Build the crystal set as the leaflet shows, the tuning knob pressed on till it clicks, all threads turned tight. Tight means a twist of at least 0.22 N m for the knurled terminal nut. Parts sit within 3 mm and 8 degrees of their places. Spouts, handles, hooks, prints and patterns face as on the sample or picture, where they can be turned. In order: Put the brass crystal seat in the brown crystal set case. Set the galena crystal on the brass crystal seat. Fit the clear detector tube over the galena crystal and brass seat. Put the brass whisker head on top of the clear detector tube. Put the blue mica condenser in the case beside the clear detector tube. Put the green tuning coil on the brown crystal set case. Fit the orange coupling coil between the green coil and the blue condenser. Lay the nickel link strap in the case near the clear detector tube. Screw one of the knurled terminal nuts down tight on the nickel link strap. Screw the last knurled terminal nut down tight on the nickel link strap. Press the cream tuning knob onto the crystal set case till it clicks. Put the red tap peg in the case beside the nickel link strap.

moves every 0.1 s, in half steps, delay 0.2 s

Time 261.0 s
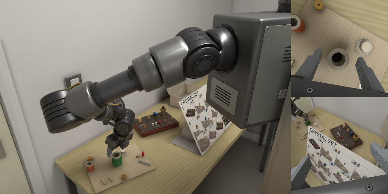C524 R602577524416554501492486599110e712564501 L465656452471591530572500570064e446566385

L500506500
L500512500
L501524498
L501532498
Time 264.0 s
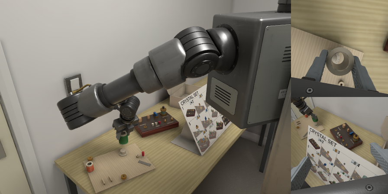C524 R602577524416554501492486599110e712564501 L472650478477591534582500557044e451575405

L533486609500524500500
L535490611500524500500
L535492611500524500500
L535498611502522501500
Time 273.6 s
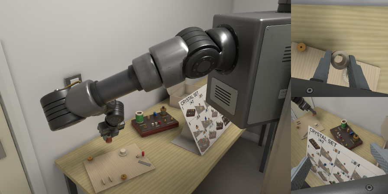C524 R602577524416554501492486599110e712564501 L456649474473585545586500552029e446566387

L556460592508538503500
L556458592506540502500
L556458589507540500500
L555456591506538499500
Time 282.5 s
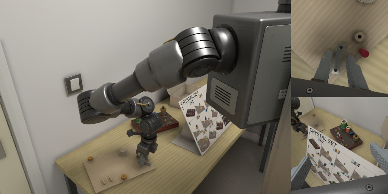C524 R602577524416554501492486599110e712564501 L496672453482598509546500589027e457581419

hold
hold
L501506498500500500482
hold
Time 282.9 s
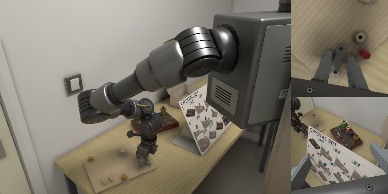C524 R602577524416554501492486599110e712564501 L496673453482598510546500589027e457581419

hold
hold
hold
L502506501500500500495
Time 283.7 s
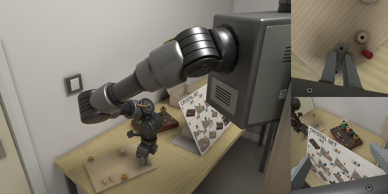C524 R602577524416554501492486599110e712564501 L496673453481598510546500589013e458581419

hold
hold
hold
hold
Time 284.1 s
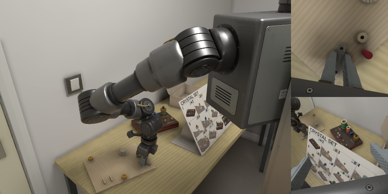C524 R602577524416554501492486599110e712564501 L496673453481598510546500589013e458581419

hold
hold
hold
hold
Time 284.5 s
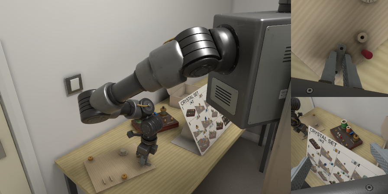C524 R602577524416554501492486599110e712564501 L496673453481598510546500589013e458581419

L500500500
L500494500
L500478500
L500464500e491476516
L495456504500504500500e485460524
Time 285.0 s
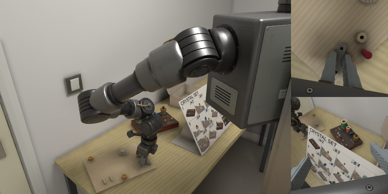C524 R602577524416554501492486599110e712564501 L496671453481598510546500589013e457581420

L488454506500510500500e480452523
L482460511500518500500e479452512
L477468518499526502500e478462499
L477476525500534503500e481470488
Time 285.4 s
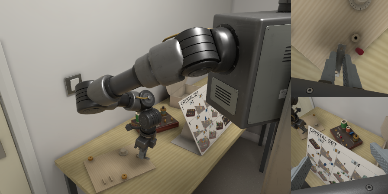C524 R602577524416554501492486599110e712564501 L495664453482598511550500587013e455574423

L479484529503536502500e483476482
L485488534503538502500e486482485
L491490538503540502500e491492486
L499490542503540502500e496498492
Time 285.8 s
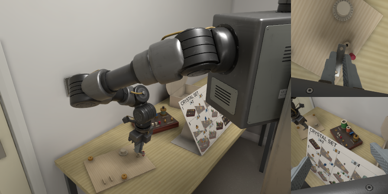C524 R602577524416554501492486599110e712564501 L490659459483597516569500573013e451568422

L507490545504540501500
L511490548504540501500
L516490549503540502500
L520492550503540502500
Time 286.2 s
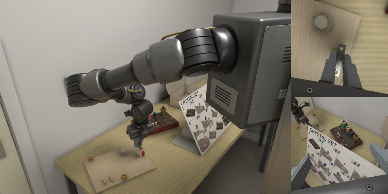C524 R602577524416554501492486599110e712564501 L490657467488597522586500551013e450566420

L525492551503540500500
L526492552503538500500
L531492553503540500500
L534494555503540500500
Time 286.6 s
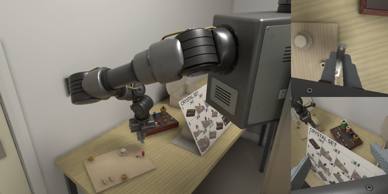C524 R602577524416554501492486599110e712564501 L495655479495596527598499522013e452566425

L534494555503540500500
L537494557503540500500
L538496556502540501500
L541496555502538501500
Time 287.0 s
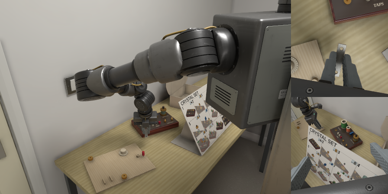C524 R602577524416554501492486599110e712564501 L501654489502596529600499497013e454566430

L541496555502538501500
L543496557500540500500
L541498555500540500500
L541498555500538500500
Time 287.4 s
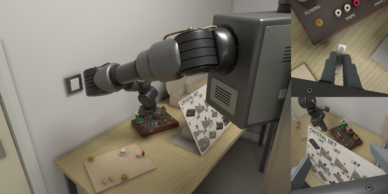C524 R602577524416554501492486599110e712564501 L510654501510596527594500466013e461566442

L543500557500538500500
L543500557499540502500
L544502555498540503500
L542504554498540503500
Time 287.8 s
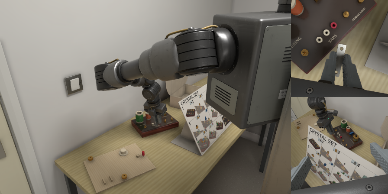C524 R602577524416554501492486599110e712564501 L518654512516596524583500445013e467566450

L542506554498538503500
L541508553496538505500
L539508551496536505500
L535508546496532505500
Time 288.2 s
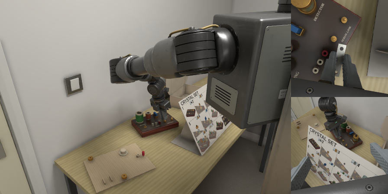C524 R602577524416554501492486599110e712564501 L526655523520597517565500424013e479564463

L530508537498526506500e573480547
L519506524499520504500
L511502516500512503500
L504500505
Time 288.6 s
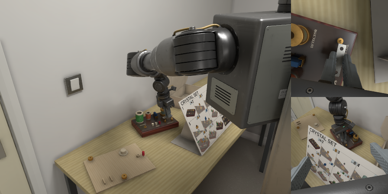C524 R602577524416554501492486599110e712564501 L533657531519598510547500412013e495562474

hold
L497500500500500500500
hold
hold
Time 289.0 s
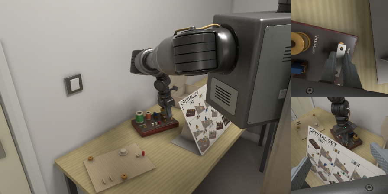C524 R602577524416554501492486599110e712564501 L534657533519598510544500410013e499560476

L501502498
L501506498
L503512500500502500500
L503516500
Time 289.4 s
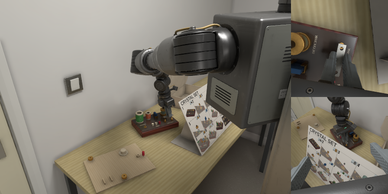C524 R602577524416554501492486599110e712564501 L534657533519598509544500410013e500561476

L503518500
L503518500
L501518498
L500516500
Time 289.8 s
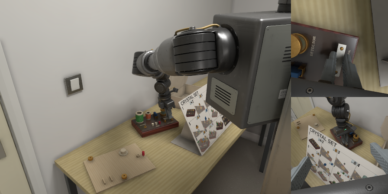C524 R602577524416554501492486599110e712564501 L535661533519598509543500410013e502563476

L499512502
L500508500
hold
hold
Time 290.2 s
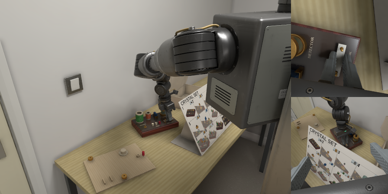C524 R602577524416554501492486599110e712564501 L535663533519598509543500410013e503564476

hold
L498502499500500500513
hold
hold
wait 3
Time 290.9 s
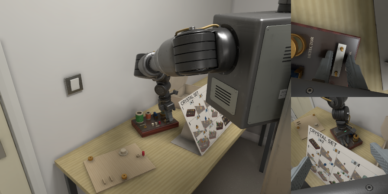C524 R602577524416554501492486599110e712564501 L535664533519598509543500410026e503565476

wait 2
L500494500
L500486500
L500474500
L497466498500496500500
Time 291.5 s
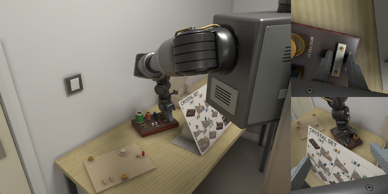C524 R602577524416554501492486599110e712564501 L535663533519598509543500410026e503564476

L494460495501490498500
L487462490500482497500
L481470486501474496500
L475478484504466495503
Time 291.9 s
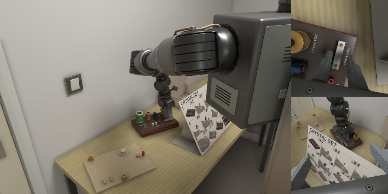C524 R602577524416554501492486599110e712564501 L533655532519598511549500413026e496560475

L471486479504462495500
L469492475504460495500
L470496470502460497500
L468500469502460497500
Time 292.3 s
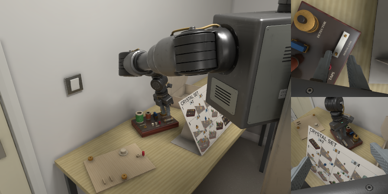C524 R602577524416554501492486599110e712564501 L528652528519597518569500428029e484561468

L468500466501460498500
L466504462501460498500
L465504459501460498503
L462506457501460498500
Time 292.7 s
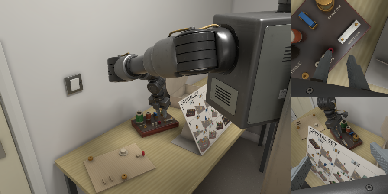C524 R602577524416554501492486599110e712564501 L522652522515596523585500447029e477563462

L462508454500462500500
L461510451500460500500
L463512450498460499500
L461512446497460500500
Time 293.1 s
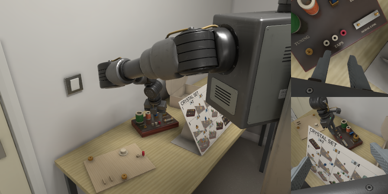C524 R602577524416554501492486599110e712564501 L515653513508596527596500472032e469565454

L462512444497460500503
L461510441497460500500
L461512439497460500500
L461512436496460499500
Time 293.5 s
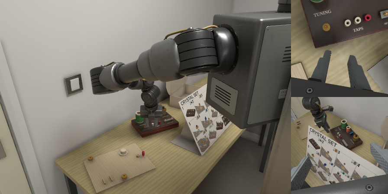C524 R602577524416554501492486599110e712564501 L507655502500596527600500501035e464567445

L462514434494460498500
L462512434494460498500
L463512430493462500500
L463510430494462498503
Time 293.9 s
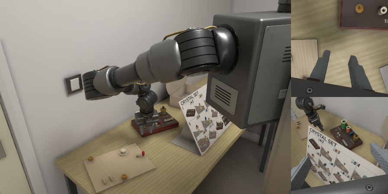C524 R602577524416554501492486599110e712564501 L499658489494597523596499529035e459569437

L465512427492460497500
L463512425492460497504
L466512422494460495500
L466510422492462494500
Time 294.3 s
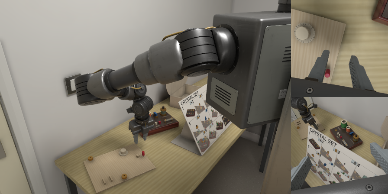C524 R602577524416554501492486599110e712564501 L491660475490598517584500554039e454569428

L467510421492462494500
L468508419493462492500
L470510416493460492500
L471510419494462491503
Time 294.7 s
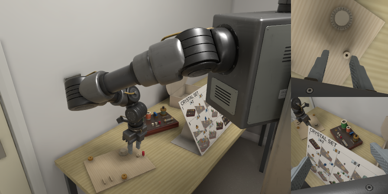C524 R602577524416554501492486599110e712564501 L484662457491599508564500577039e449567414

L472508420494462491500
L472508417494462491500
L478506426496468489500
L483506440497474490500
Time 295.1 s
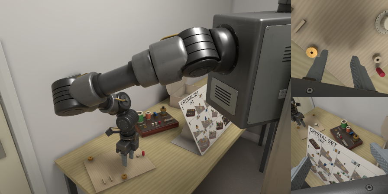C524 R602577524416554501492486599110e712564501 L479664442495600503544500590042e446564403

L488504459498482493500
L493502472498488496500
hold
hold
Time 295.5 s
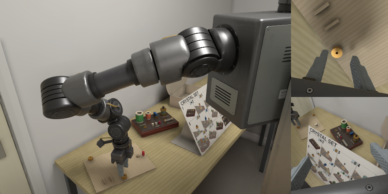C524 R602577524416554501492486599110e712564501 L475665431500600500528500596042e443560392

hold
L500506500
L501512498
L503522500e502506511
L504526501e503510512
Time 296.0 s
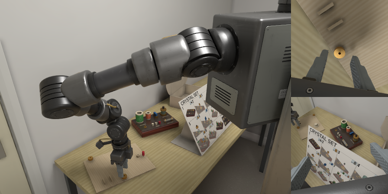C524 R602577524416554501492486599110e712564501 L475665430500600500527500596042e443559391

L502526501
L503524500
L500516500
L500508500
